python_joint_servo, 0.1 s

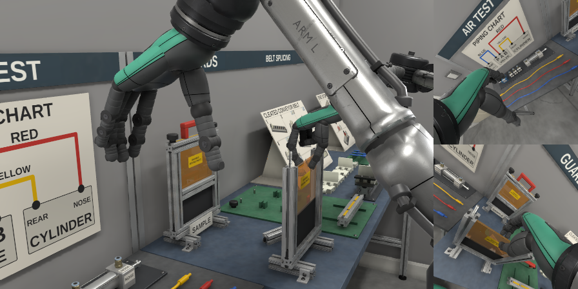R joints 108 43 -90 135 61 -89 90, 403 -51 227, 10 1 -99, 99 3 10, 14, tips 15 33 125, 23 62 125, 7 61 125, -10 42 59, -22 41 53. L joints 10 78 41 109 83 -102 12, 380 460 359, 0 0 -100, -100 0 0, 96, tips 15 12 123, 21 -106 124, 4 -106 125, -13 -107 122, -28 -104 102. Torso joints 295. Base. Camera 105 806 465, 51 -83 -21, -85 -52 -2
right.servo_j([1.891, 0.754, -1.575, 2.348, 1.063, -1.556, 1.573])
right.gripper.move(0.014)
right.move_thumb(0.015, 0.033, 0.125)
right.move_index(0.023, 0.062, 0.125)
right.move_middle(0.007, 0.061, 0.125)
right.move_ring(-0.010, 0.042, 0.059)
right.move_little(-0.022, 0.041, 0.053)
left.servo_j([0.172, 1.364, 0.714, 1.909, 1.455, -1.777, 0.203])
left.gripper.move(0.096)
left.move_thumb(0.015, 0.012, 0.123)
left.move_index(0.021, -0.106, 0.124)
left.move_middle(0.004, -0.106, 0.125)
left.move_ring(-0.013, -0.107, 0.122)
left.move_little(-0.028, -0.104, 0.102)
torso.move(0.295)
base.move(0.000, 0.000, 0.000)

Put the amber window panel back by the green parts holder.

right.gripper.move(0.016)
right.move_thumb(0.015, 0.031, 0.125)
right.move_middle(0.007, 0.062, 0.125)
right.move_ring(-0.010, 0.041, 0.064)
right.move_little(-0.021, 0.040, 0.056)
